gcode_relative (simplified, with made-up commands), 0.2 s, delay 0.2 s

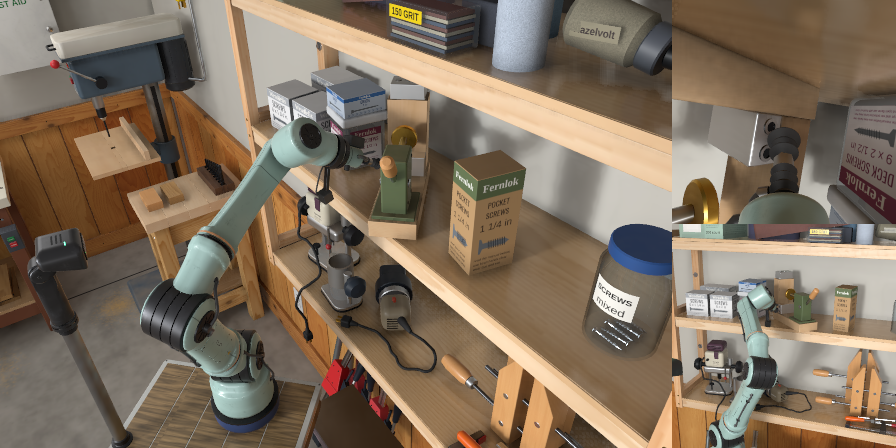R 462 -383 1591, 58 -65 -50, 54 76 -36, 40. Camera -533 -572 2136, 79 23 -56, 24 -97 -7

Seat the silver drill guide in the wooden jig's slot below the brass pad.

G91 G1 X-22.8 Y16.7 Z15.6 A1.7 B1.3 C0.0 S40.0
